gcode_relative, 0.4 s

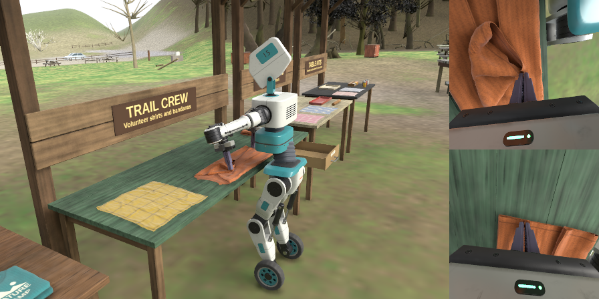R 323 -269 829, 14 0 -99, -99 2 -14, 4. L 226 252 849, -28 1 -96, -96 1 28, 2. Base. Camera -804 2061 1654, 48 -82 -31, -86 -50 -2

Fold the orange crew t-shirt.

T1 G91 G1 X-2.0 Y-0.1 Z-0.9 A-0.1 B0.4 C0.0 S5.6
T2 G91 G1 X-3.9 Y0.4 Z-1.4 A-0.1 B0.6 C0.0 S4.0
